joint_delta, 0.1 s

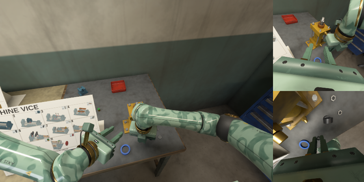R joints 48 29 -72 110 90 -118 -44, 359 -99 60, -1 0 -100, -41 -91 0, 12. L joints 88 32 -129 136 4 -72 -57, 366 15 175, 62 -62 -49, -70 -71 0, 36. Torso joints 399. Base. Head -13 44. Camera 126 -18 621, 71 -16 -69, -22 -98 0

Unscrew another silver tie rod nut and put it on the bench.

R464491501467434541615496
